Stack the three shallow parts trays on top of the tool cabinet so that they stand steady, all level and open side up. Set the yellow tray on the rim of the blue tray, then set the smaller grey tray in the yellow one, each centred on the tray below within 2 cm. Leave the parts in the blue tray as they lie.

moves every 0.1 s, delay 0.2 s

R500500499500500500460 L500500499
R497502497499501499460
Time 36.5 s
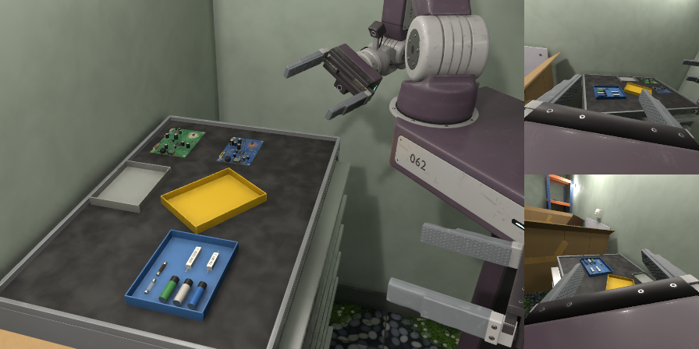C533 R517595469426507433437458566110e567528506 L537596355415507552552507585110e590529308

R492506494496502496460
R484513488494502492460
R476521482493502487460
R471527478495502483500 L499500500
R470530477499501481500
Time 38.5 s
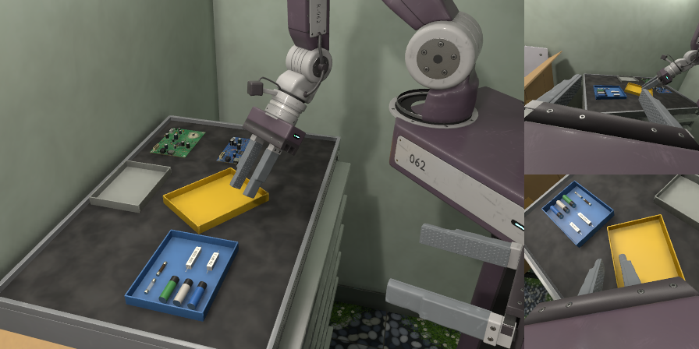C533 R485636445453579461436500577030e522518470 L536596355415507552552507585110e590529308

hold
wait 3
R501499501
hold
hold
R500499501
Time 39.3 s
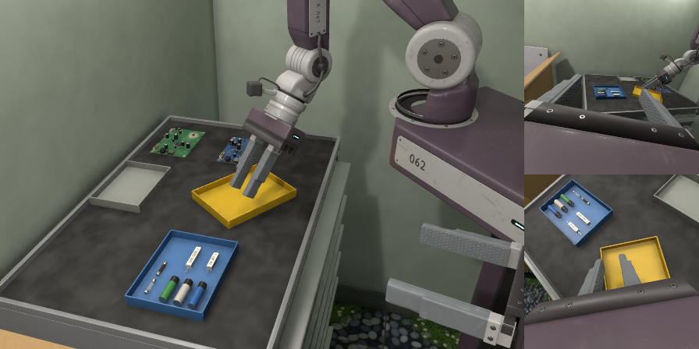C533 R485636446453580462436500577030e522518469 L536596355415507552552507585110e590529308

R499499511
R497499523
R495499532
R493500536
R492501537
R492503536501501499500
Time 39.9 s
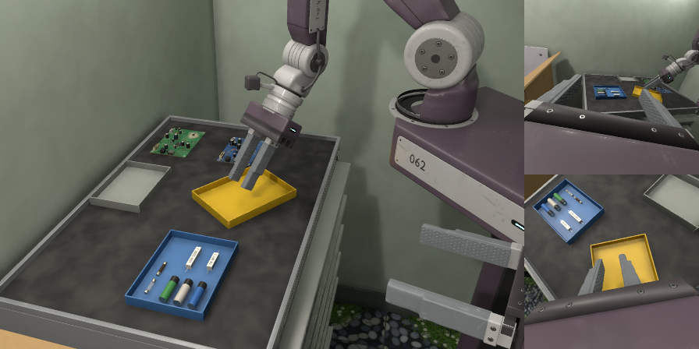C533 R484635454453580461436500577030e524518475 L536596355415507552552507585110e590529308

R489508533
R486512527500502500500
R486516513
R488516500
R492513494
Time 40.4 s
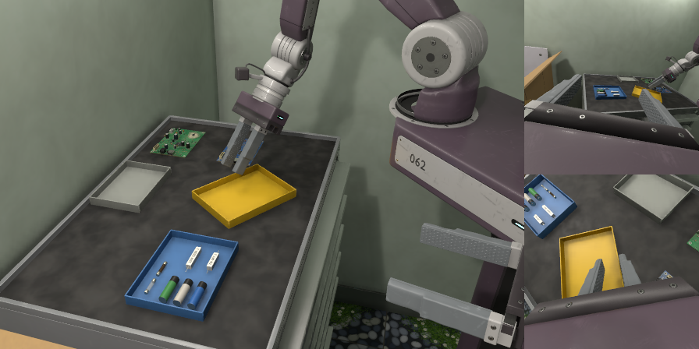C533 R478639471454580462437501578030e525524484 L537596355415507552552507585110e590529308

R496507495
R499502497
hold
hold
R501499500501500500470
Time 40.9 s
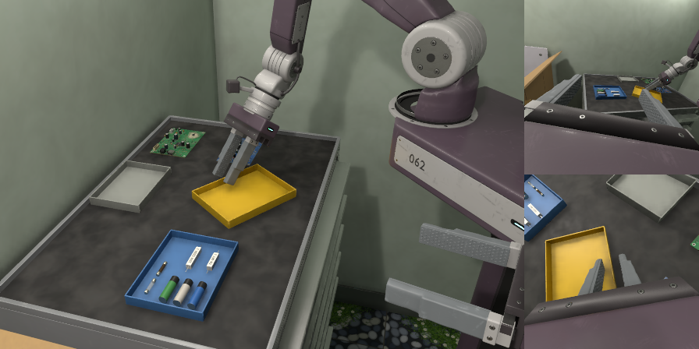C533 R474645470453580462438501578030e521530484 L536596355415507552552507585110e590529308

hold
hold
hold
hold
hold
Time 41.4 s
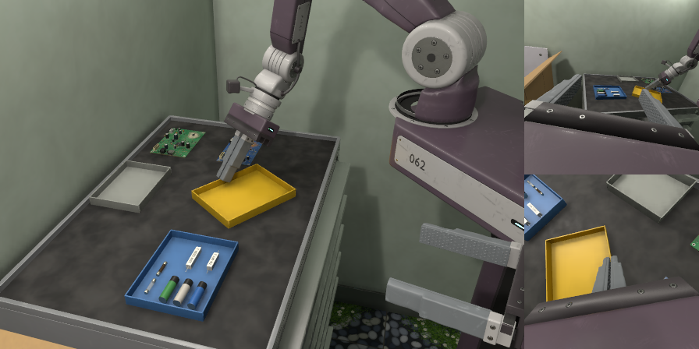C533 R474645470453580463438500578002e521529484 L536596355415507552552507585110e590529308

R499493497
R497485492500499500500
R492479478500494500500
R487478464499490500500
R482481454499488500500
R480486449499487501500
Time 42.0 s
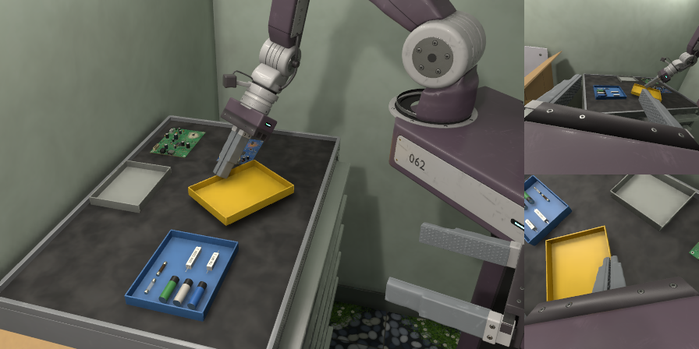C533 R472640466455580462435500576002e521525480 L536596355415507552552507585110e590529308

R479490447500487501500
R480493448499486500500
R480495448499486500500
R480497448499487501500
R479499447499487501500
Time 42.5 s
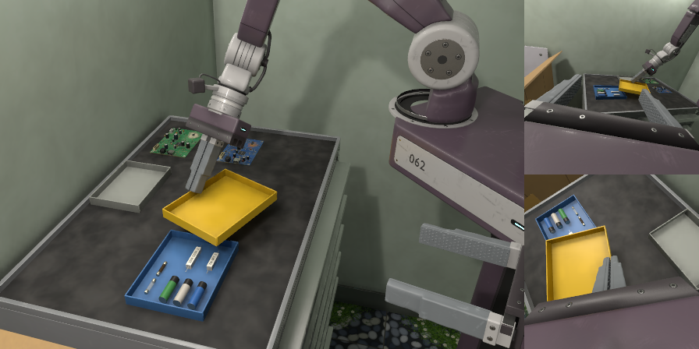C533 R462633440465581452419500559002e515523463 L536596355415507552552507585110e590529308

R480502448499486501500
R481504452499486501500
R484506458499487500500
R489507472499490500500
R495507485499494501500
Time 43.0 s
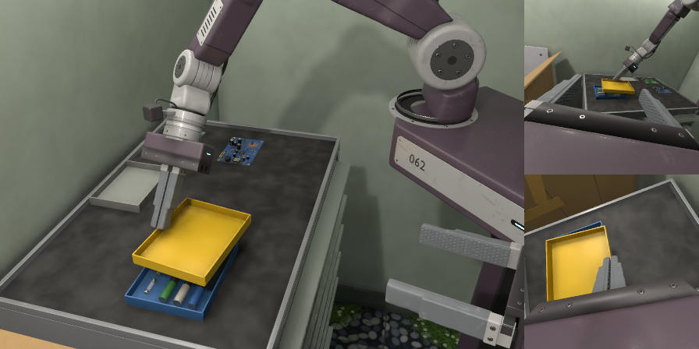C533 R451634413478580445407500537002e507531449 L536596355415507552552507585110e590529308

R499504495
R501501499
R501499501500500500500
hold
hold
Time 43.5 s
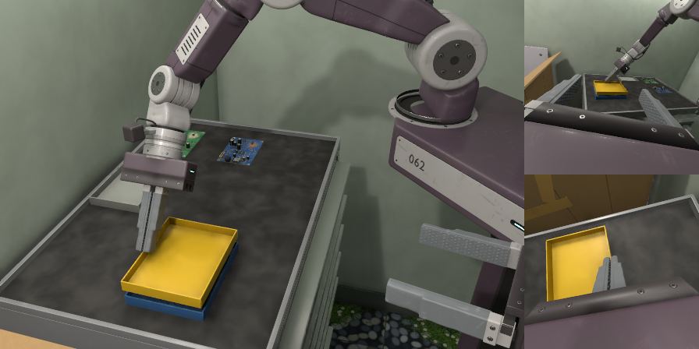C533 R448637405483580442404500528002e504537445 L536596355415507552552507585110e590529308

R500503501500500498500
R499506502
R500506502500500498500
R501504500500500499500
R501502500
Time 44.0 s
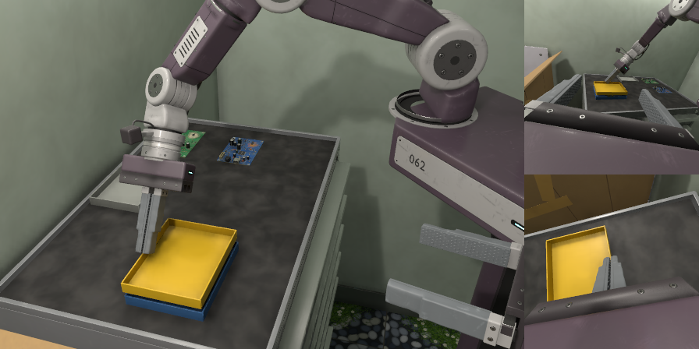C533 R447639405485580443404502527002e503539445 L536596355415507552552507585110e590529308

R501501500500500500522
hold
hold
hold
hold
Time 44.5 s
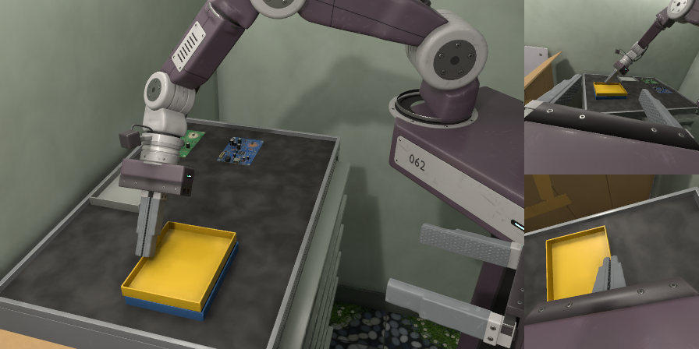C533 R447640405486580442404503527006e502541445 L536596355415507552552507585110e590529308

hold
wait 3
R502499500
hold
hold
hold
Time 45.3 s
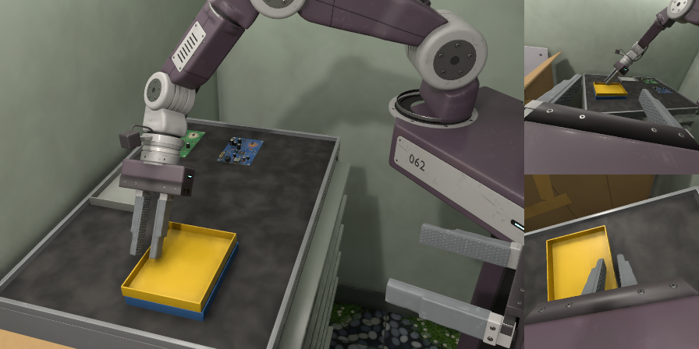C533 R447641405486581443404503527024e502541445 L536596355415507552552507585110e590529308

R501492503500500501506
R501486506500502500500
R500483510503511497500
R499484513505521494500
R496486518506529493500
R493488522505533494500
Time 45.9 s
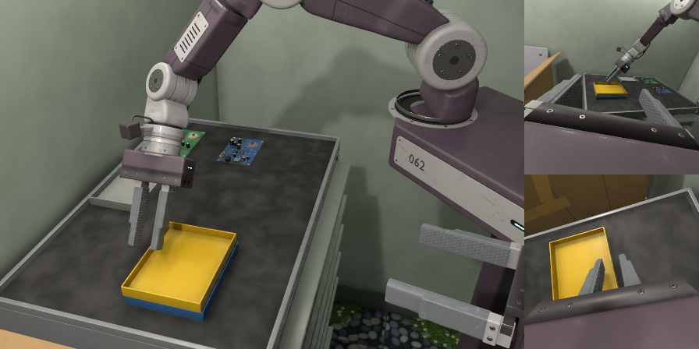C533 R447636408483582445406503533030e504536445 L536596355415507552552507585110e590529308

R490490526504534495500
R488492529503535496500
R487494531501535498500
R486496533501535500500
R484499537502535503500
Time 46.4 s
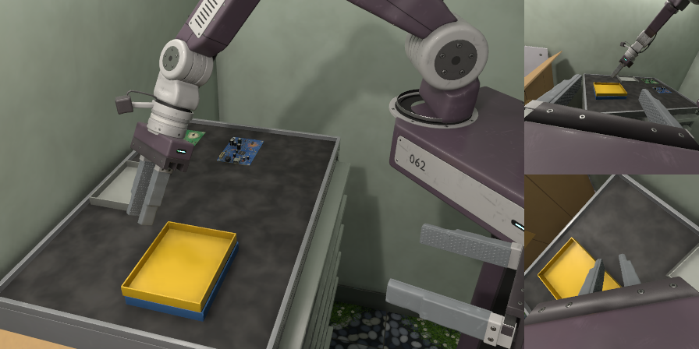C533 R443631419466588466440508580030e510525444 L536596355415507552552507585110e590529308

R480502541504534507500
R477508545508529511500
R477512545512525513500
R483513533508522512500
R490510518501520510500
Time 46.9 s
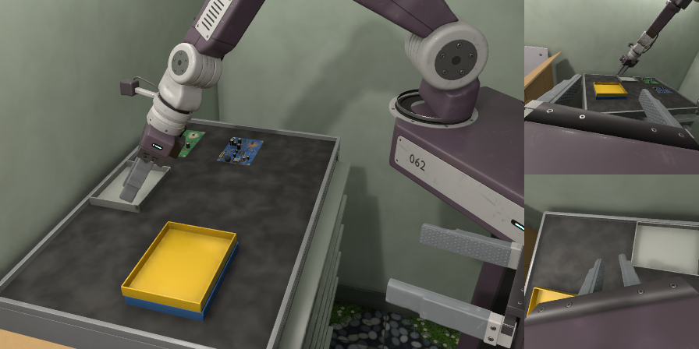C533 R433631439447585496496502600030e510525443 L536596355415507552552507585110e590529308

R495506508498514507500
R499503503499509505500
R500501501
R501501500500501501500
hold
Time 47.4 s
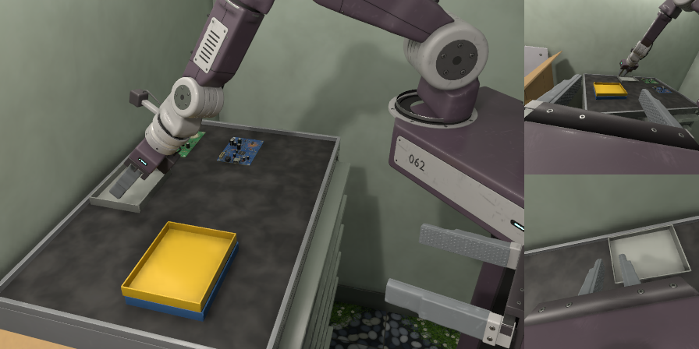C533 R427636449437576517526500597030e506532440 L536596355415507552552507585110e590529308

hold
R501499501
hold
R500500501
R496506502
R491512503
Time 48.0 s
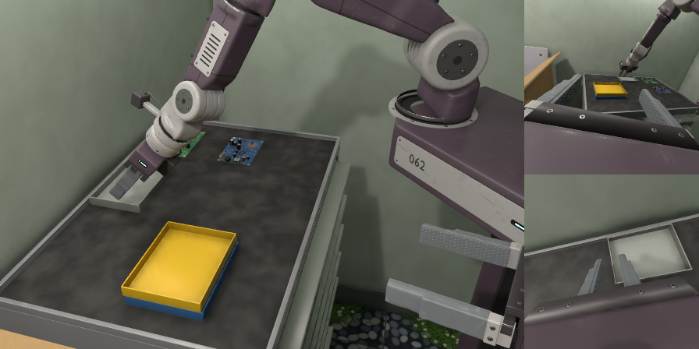C533 R427636449437575518527500596030e506533440 L536596355415507552552507585110e590529308

R487516504
R486516504
R489511504
R494506502
R498502501500500500500
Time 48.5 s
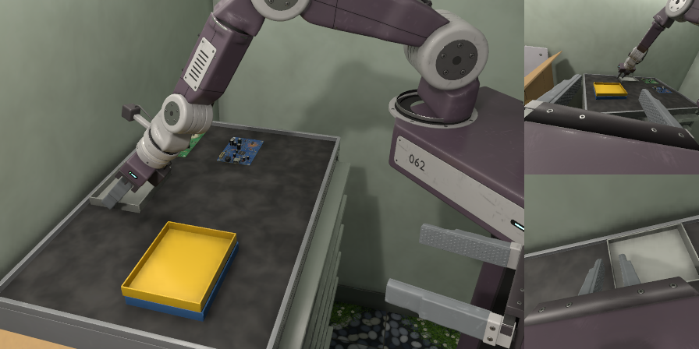C533 R422643450437576518527500596030e503540441 L536596355415507552552507585110e590529308

hold
hold
R501499500500500500470
hold
hold
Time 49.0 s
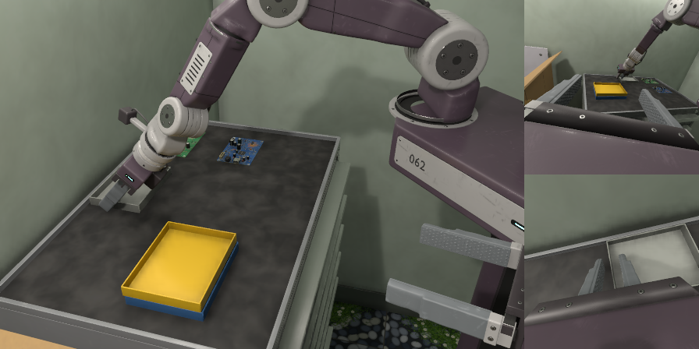C533 R420645451437576518527500596030e502543441 L536596355415507552552507585110e590529308

hold
hold
hold
R502492499
R504484495
R510477485
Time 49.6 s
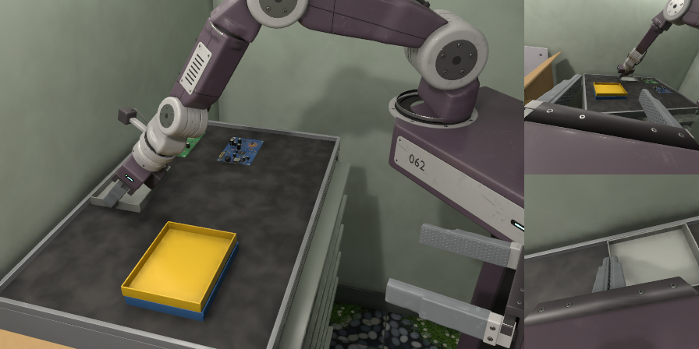C533 R420645451437576518527500596002e502543441 L536596355415507552552507585110e590529308

R517474474
R522476464
R525482459
R526487457
R526490456
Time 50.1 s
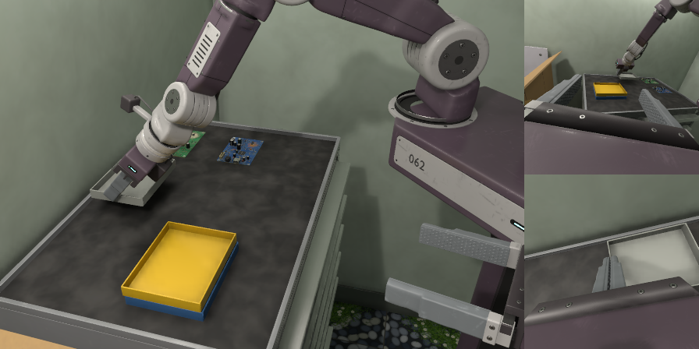C533 R425634441437576518527500596002e507532435 L536596355415507552552507585110e590529308

R527493456
R527496456
R527497456
R527499455
R527501455
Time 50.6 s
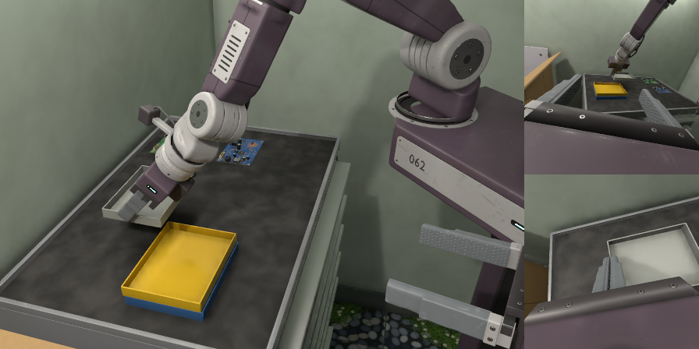C533 R438630417437575518527500596002e515526421 L536596355415507552552507585110e590529308

R526503456
R524505460
R521506465
R515507476
R509507486
